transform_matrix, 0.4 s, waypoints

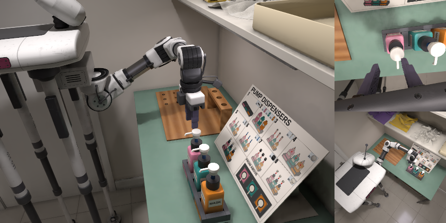R 579 -317 231, 0 0 -100, 12 -99 0, 44. Base. Camera 406 -1012 703, 11 85 -52, 98 -17 -6
matrix: 0.993 0.118 0.000 0.579 0.118 -0.993 0.001 -0.317 0.000 -0.001 -1.000 0.231; gripper: 0.044
base: 0.000 0.000 0.000

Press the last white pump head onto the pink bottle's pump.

matrix: 0.918 0.397 -0.003 0.560 0.397 -0.918 0.005 -0.239 -0.001 -0.005 -1.000 0.259; gripper: 0.060
